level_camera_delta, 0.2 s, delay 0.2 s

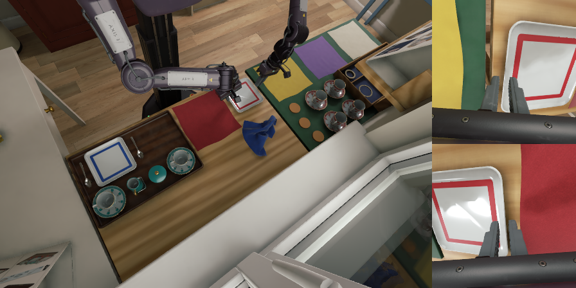R 165 843 560, 24 96 14, -81 28 -51, 13. L 316 843 657, -23 96 -14, -81 -27 -51, 13. Base. Camera 886, 11 93 35, 99 -12 0

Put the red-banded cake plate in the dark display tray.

R502506501 L499507499500500500500 B500500500
